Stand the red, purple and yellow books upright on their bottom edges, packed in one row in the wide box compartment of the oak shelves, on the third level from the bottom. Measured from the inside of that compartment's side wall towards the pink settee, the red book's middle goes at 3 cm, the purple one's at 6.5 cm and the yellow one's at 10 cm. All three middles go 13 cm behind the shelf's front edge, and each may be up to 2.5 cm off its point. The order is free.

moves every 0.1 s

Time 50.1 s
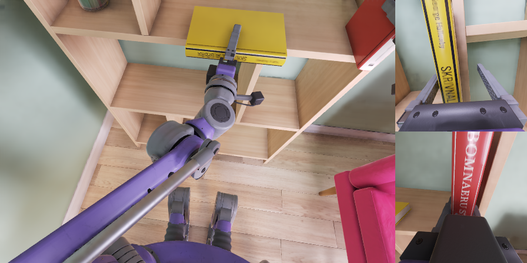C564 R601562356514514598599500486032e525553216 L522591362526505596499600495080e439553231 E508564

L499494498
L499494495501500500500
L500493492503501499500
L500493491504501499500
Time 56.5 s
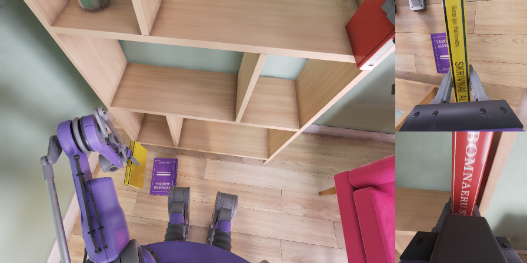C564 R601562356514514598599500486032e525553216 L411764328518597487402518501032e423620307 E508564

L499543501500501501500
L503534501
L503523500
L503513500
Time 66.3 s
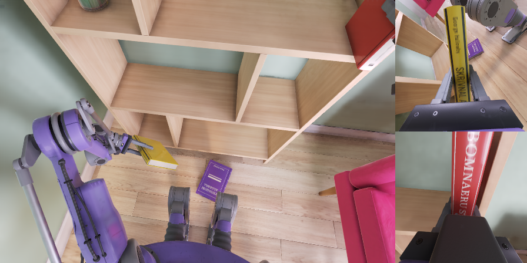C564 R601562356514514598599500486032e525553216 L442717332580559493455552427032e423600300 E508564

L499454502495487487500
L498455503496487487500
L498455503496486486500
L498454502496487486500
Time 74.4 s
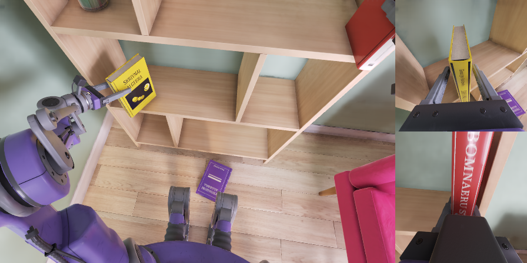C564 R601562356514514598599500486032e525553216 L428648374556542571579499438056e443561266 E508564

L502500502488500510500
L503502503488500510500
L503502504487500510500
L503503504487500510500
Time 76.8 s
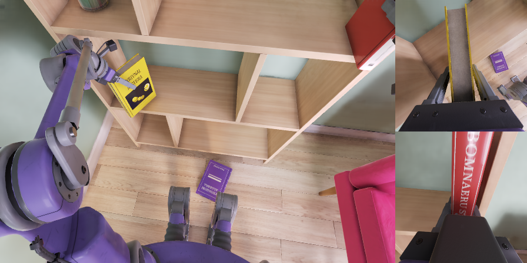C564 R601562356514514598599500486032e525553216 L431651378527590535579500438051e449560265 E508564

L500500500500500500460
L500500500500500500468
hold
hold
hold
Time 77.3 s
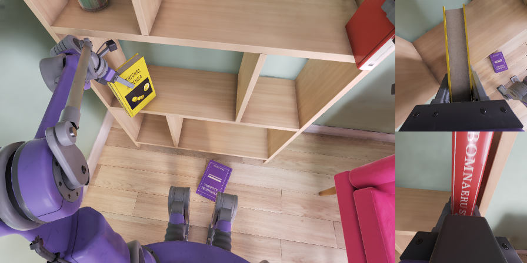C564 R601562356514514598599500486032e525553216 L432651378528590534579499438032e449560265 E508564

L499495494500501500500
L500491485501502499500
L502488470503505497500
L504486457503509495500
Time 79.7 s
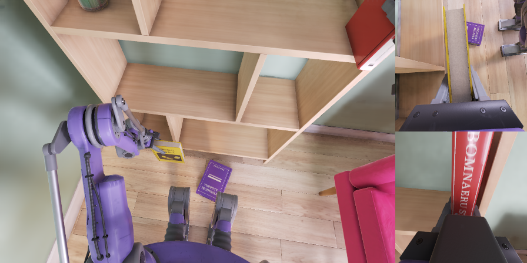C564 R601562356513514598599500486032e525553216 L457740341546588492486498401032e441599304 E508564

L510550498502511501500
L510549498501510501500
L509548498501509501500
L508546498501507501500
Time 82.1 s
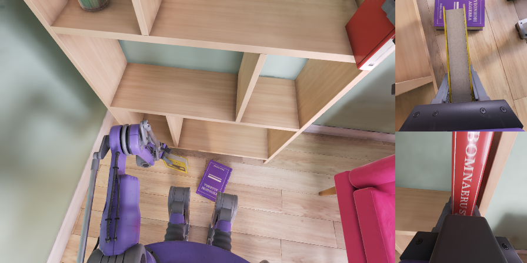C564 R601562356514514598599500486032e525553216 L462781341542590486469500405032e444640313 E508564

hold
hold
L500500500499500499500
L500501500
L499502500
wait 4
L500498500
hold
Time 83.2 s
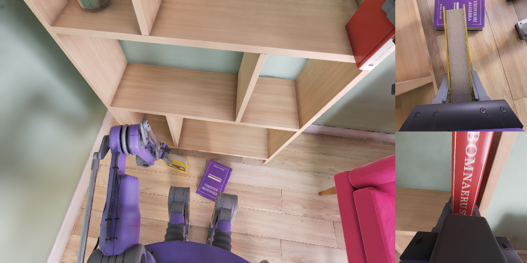C564 R601562356514514598599500486032e525553216 L462781341542589486469500405032e444641313 E508564

hold
hold
L500500500500500500516
hold
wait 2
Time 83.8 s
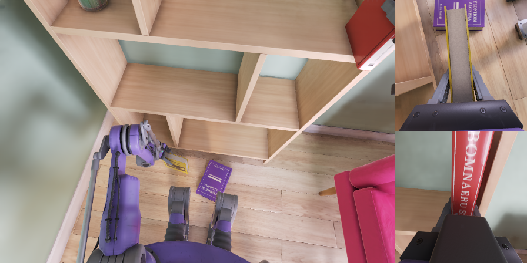C564 R601563356514514598599500486032e525553216 L462781341542590486469500405047e444641314 E508564

hold
hold
hold
hold
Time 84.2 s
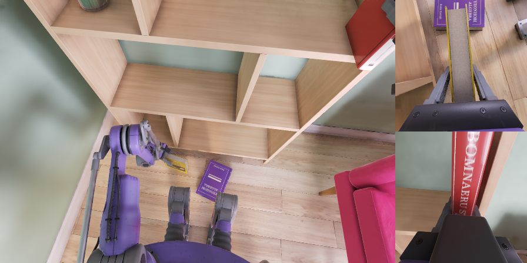C564 R601563356513514598599500486032e525553216 L462781341542590486469500405048e444641314 E508564

L500501500
L500503500501500502500
L501504500502500505500
L503502499503500508500
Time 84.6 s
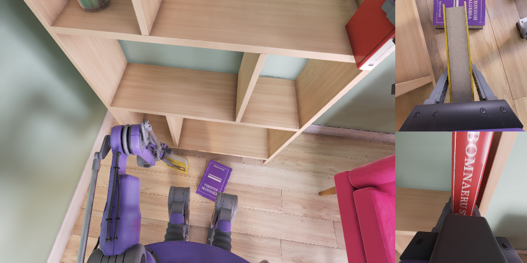C564 R601562356513514598599500486032e525553216 L462782341539591487469500405048e445641314 E508564

L504501499504500510500
L503501499504500511500
L503502499503500511500
L503504499503500511500
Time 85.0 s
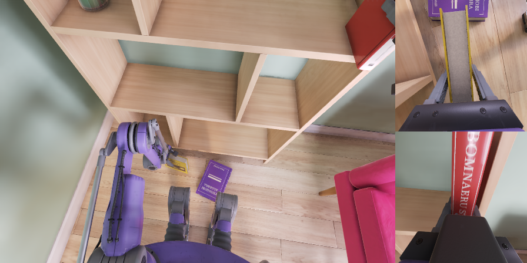C564 R601563356514514598599500486032e525553216 L463782340524597492469500405048e451637314 E508564

L504505499504500511500
L504504499504500510500
L503504499503500508500
L502503499502500506500
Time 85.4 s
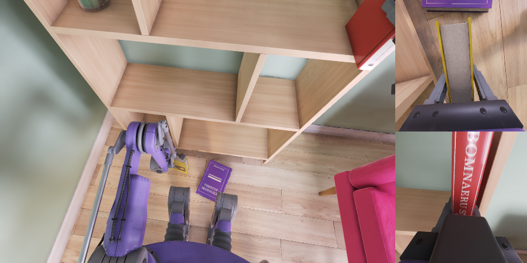C564 R601563356514514598599500486032e525553216 L465784340512599497469501405048e458637314 E508564

L501502499501500504500
hold
hold
L500500500500500500460
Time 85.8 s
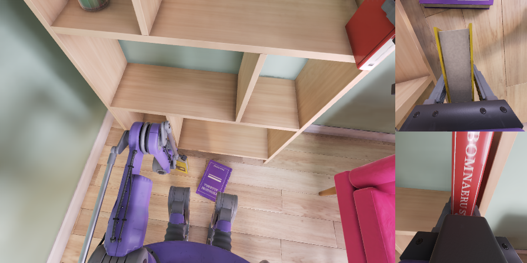C564 R601562356514514598599500486032e525553216 L465785340507600498469500405048e460637314 E508564

L500500500500500500460
L500500500500500500460
L500500500500500500460
L500500501
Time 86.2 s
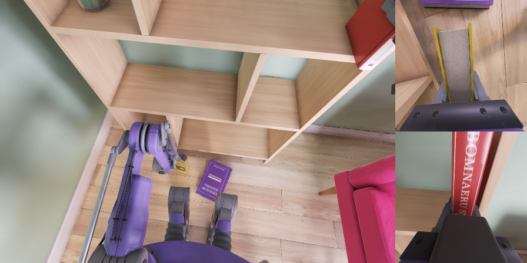C564 R601563356514514598599500486032e525553216 L465785339507600498469500405032e460637314 E508564

hold
hold
hold
L500492500
L500485500500501500500
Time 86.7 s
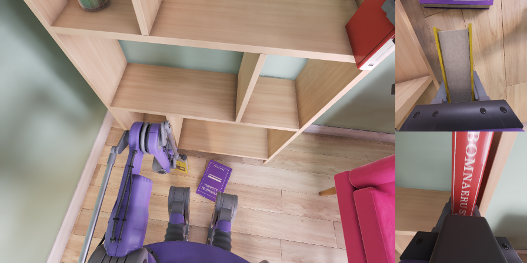C564 R601562356514514598599500486032e525553216 L465784340507600498469500405032e460636314 E508564

L502484498500507499500
L505486497501514499500
L507490496501517499500
L507494496501518499500
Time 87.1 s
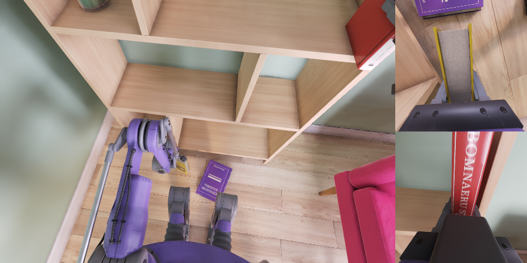C564 R601562356514514598599500486032e525553216 L467779338508600498453501412032e460632313 E508564

L507496496501518499500
L507497496501518499500
L507497496501518499500
L507496496501517500500
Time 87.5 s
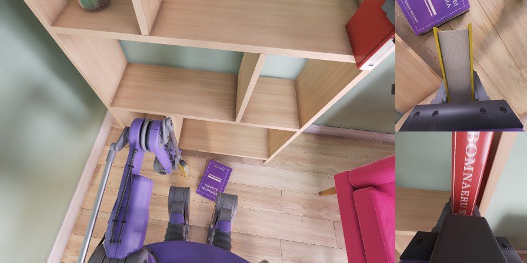C564 R601562356514514598599500486032e525553216 L470779337508600497430504428032e462631313 E508564

L507496497501517500500
L507497497501518499500
L507497496501518499500
L507496496501518499500
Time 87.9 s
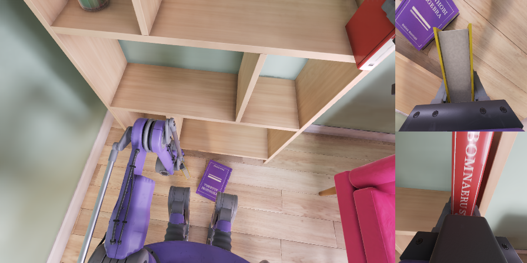C564 R601562356514514598599500486032e525553216 L473778335508600496416505447032e464631313 E508564

L508497497501518499500
L509498497500518499500
L512498498500517498500
L514499500501517498500
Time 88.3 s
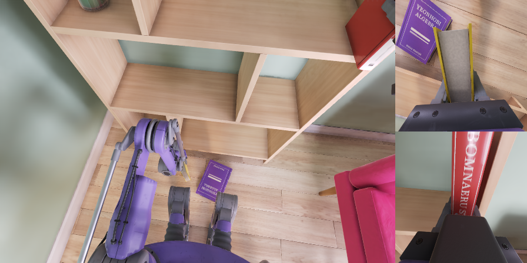C564 R601562356514514598599500486032e525553216 L476778334509599495404507472032e467631313 E508564

L516500501501518498500
L517500501500518498500
L517500501500518498500
L517501502500518498500
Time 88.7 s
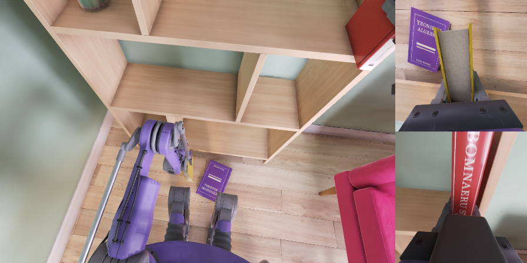C564 R601562356514514598599500486032e525553216 L484779334510599492401511502032e470632312 E508564

L517501502500517498500
L518501501500517498500
L518500501500518498500
L518500501500517498500
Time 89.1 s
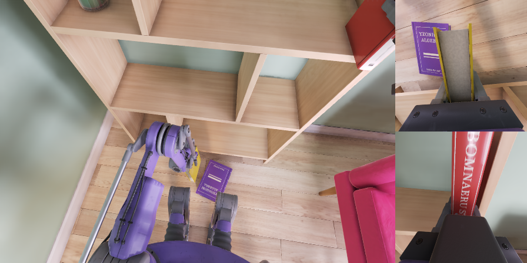C564 R601562356514514598599500486032e525553216 L492781335510599489405513529032e475634311 E508564

L518500498501512499500
L518500495
L518499493500498499500
L517498494499494499500
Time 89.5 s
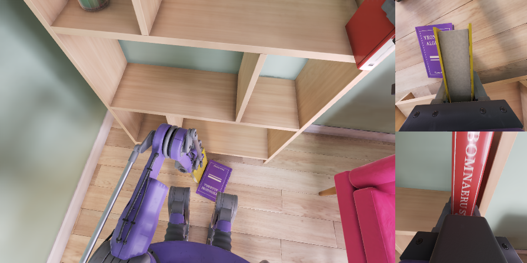C564 R601562356514514598599500486032e525553216 L500782333511599489408514537032e479635310 E508564

L517498495500491500500
L518498495500488499500
L518498496500487498500
L518497497500489498500
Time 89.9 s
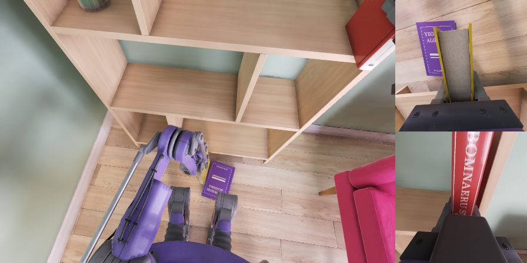C564 R601562356514514598599500486032e525553216 L507782331511599490403513523032e484636308 E508564

L518497497500491498500
L517497497500491498500
L517498498500492499500
L518498498500494499500
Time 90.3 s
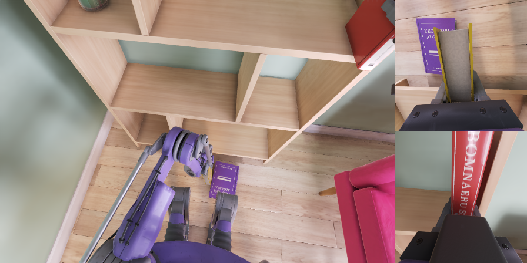C564 R601562356513514598599500486032e525553216 L513782330512599492402513512032e487636307 E508564

L518497499500495498500
L518497499500495498500
L516497499500495498500
L515498500
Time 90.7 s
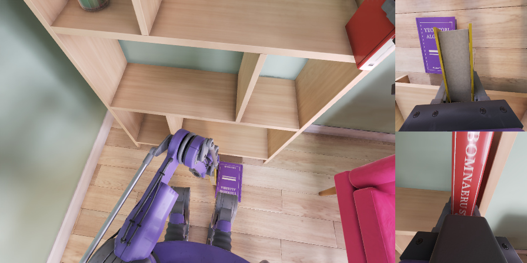C564 R601562356514514598599500486032e525553216 L521782329513599492401513504032e491636305 E508564

L512498500500498498500
L507497500500498499500
L503497500
hold
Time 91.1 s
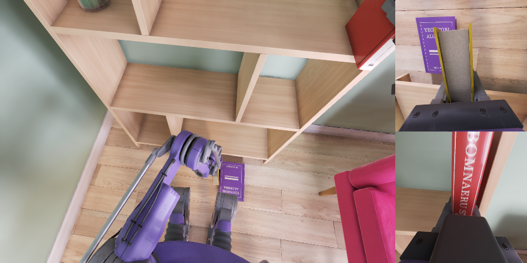C564 R601562356513514598599500486032e525553216 L525782329512599492401513502032e493636304 E508564

hold
L503498500
L507498500501499498500
L512498500501498498500
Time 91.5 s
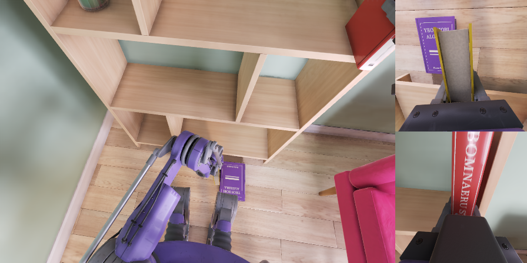C564 R601562356513514598599500486032e525553216 L526782329512599492401512502032e493636304 E508564

L515498500
L516498500500498498500
L516498500
L516497500
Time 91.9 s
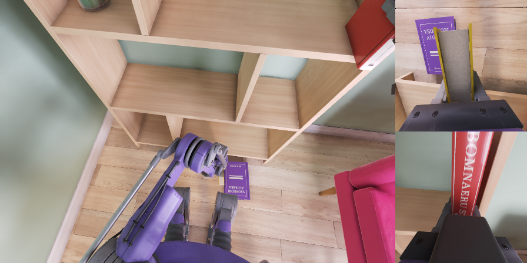C564 R601562356513514598599500486032e525553216 L533782329513599492401513500032e496637302 E508564

L516497500
L516497501501501498500
L516498501501502498500
L517498501500502498500
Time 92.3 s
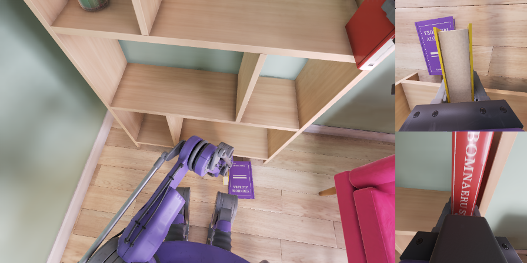C564 R601562356514514598599500486032e525553216 L540782329513599493401513502032e499638300 E508564

L516498501500503498500
L516497502500505499500
L516497502500505499500
L515497501500505498500
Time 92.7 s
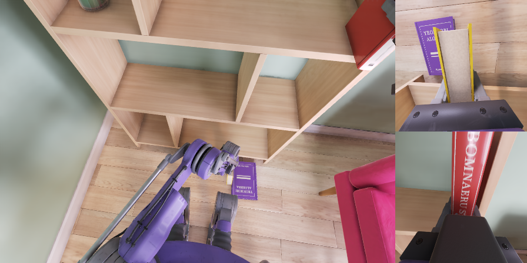C564 R601562356514514598599500486032e525553216 L547782330512599492401513509032e502640298 E508564

L513497501500504498500
L510497501500503498500
L507498501500502498500
hold
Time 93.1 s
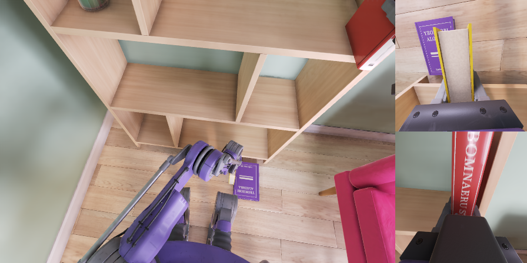C564 R601562356514514598599500486032e525553216 L550782331512599492402513513032e503642297 E508564

hold
hold
R500500499500500500511
hold
L501497500
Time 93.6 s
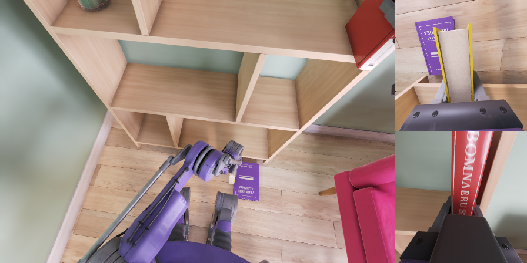C564 R601563356514514598599500486043e525553216 L550782331512599492402513513032e503642297 E508564

hold
hold
hold
R500499500501500500500
R500498499504500500500
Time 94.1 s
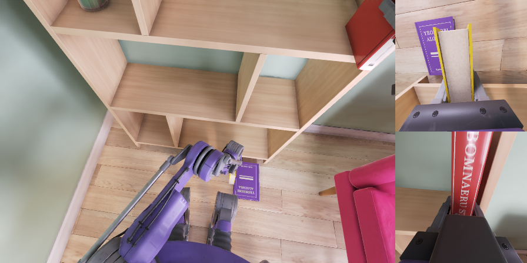C564 R601562356514514598599500486043e525553216 L550782331512599492402513513032e503642297 E508564

R499498497505500499500
R499498497506500499500
R500498498505500499500
hold
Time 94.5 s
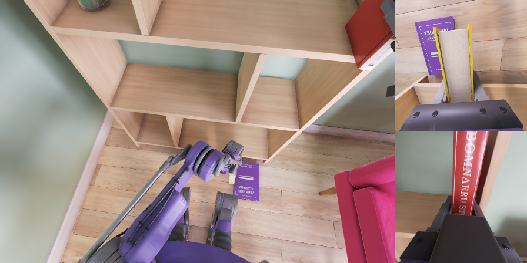C564 R600562355514506599599500486043e524553215 L550782331512599492402513513032e503642297 E508564

R500500499
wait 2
R500500500500500500460
R500500500500500500460
R500500500500500500460
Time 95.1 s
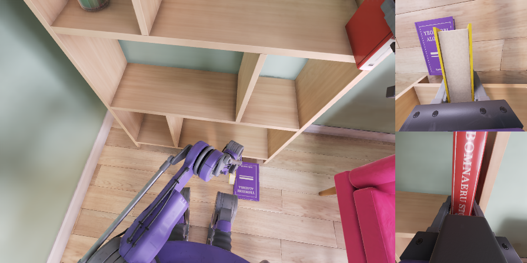C564 R601562355514505599599500486043e524553215 L550782331512599492402513513032e503642297 E508564

R499499499500500500462
hold
R500499499
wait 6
R499499499
hold
hold
R497492495
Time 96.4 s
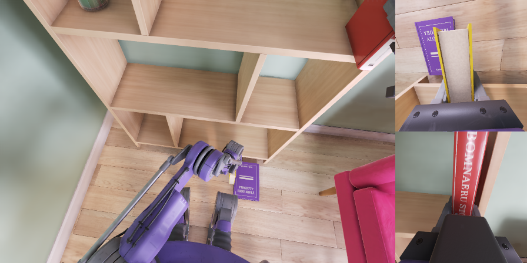C564 R600562355514505599599500486032e524553215 L550782331512599492402513513032e503642297 E508564

R494486489499501500500
R490484474499503499500
R486486460500505499500
R483494452499506499500
